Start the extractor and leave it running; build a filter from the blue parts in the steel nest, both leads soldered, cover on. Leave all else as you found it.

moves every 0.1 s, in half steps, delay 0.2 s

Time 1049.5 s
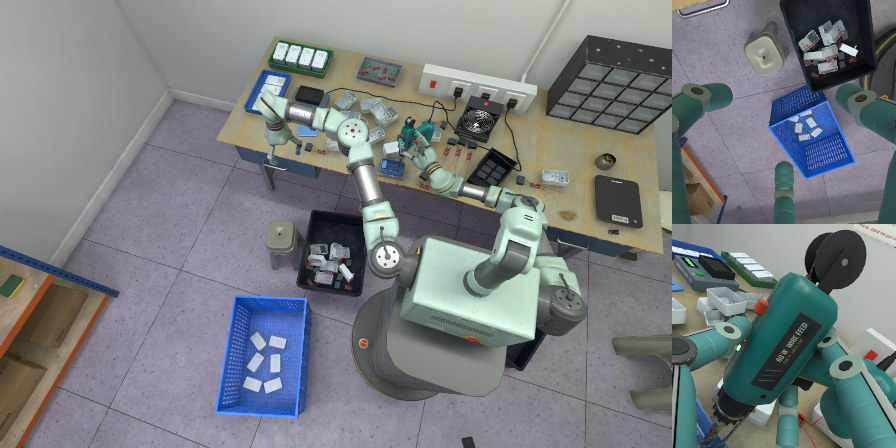C565 R574770467455503589589509544060t500464648i520525657m462527649e656748375 L454757445500600500600500498088t500552647i545474647m455474647e517699412

hold
hold
hold
hold
hold
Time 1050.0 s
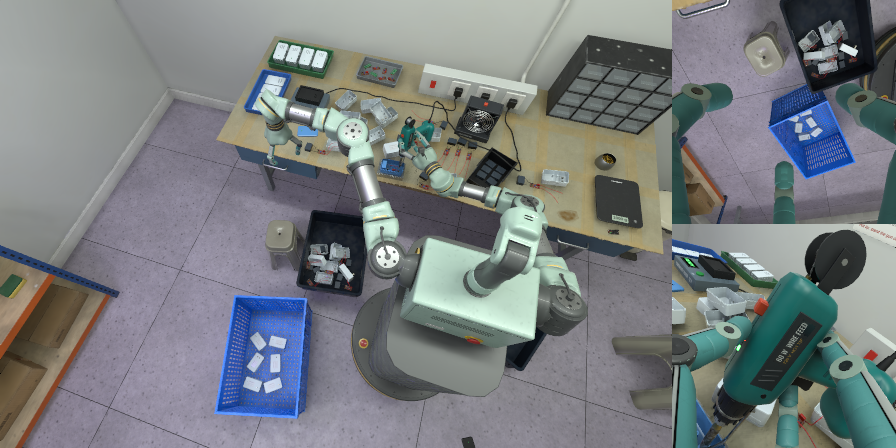C565 R574770467455503589589509544060t500464648i520525657m462527649e656748375 L454757445500600500600500498088t500552647i545474647m455474647e517699412

hold
hold
hold
hold
hold
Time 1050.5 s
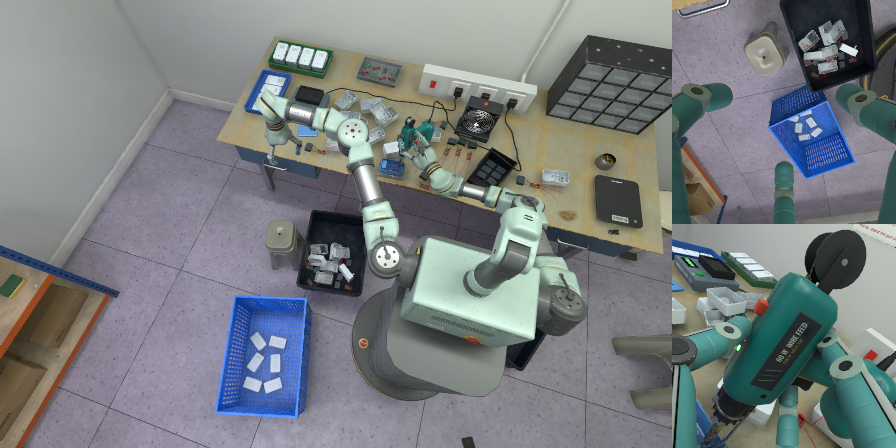C565 R574770467455503589589509544060t500464648i520525657m462527649e656748375 L454757445500600500600500498088t500552647i545474647m455474647e517699412

hold
hold
hold
hold
hold
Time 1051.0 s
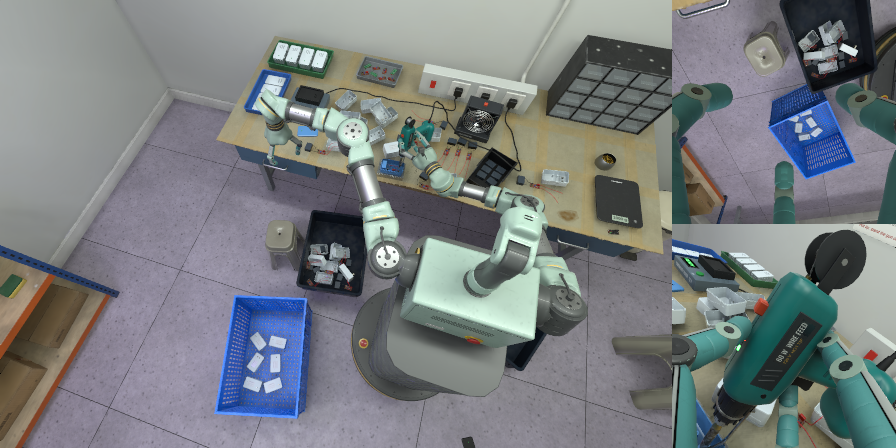C565 R574770467455503589589509544060t500464648i520525657m462527649e656748375 L454757445500600500600500498088t500552647i545474647m455474647e517699412

hold
hold
hold
hold
hold
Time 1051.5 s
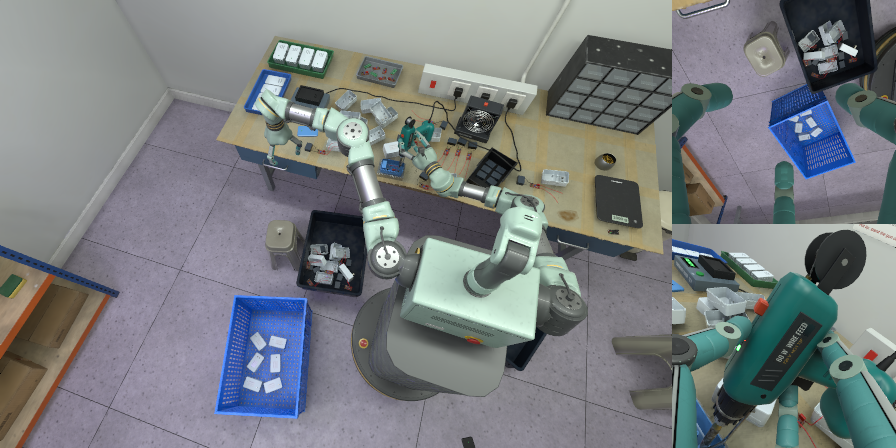C565 R574770467455503589589509544060t500464648i520525657m462527649e656748375 L454757445500600500600500498088t500552647i545474647m455474647e517699412

hold
hold
hold
hold
hold
